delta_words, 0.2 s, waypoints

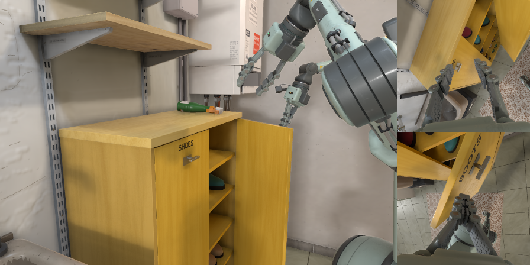R 321 172 1033, -38 92 -7, 72 34 60, 0. L 144 -1 749, -43 72 55, 90 39 19, 51. Camera 1163, 0 17 98, 100 0 0

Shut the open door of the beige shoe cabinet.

R left 22 near 11 tipleft 1 L left 5 down 9 away 6 tipaway 3 cw 4 tipleft 7
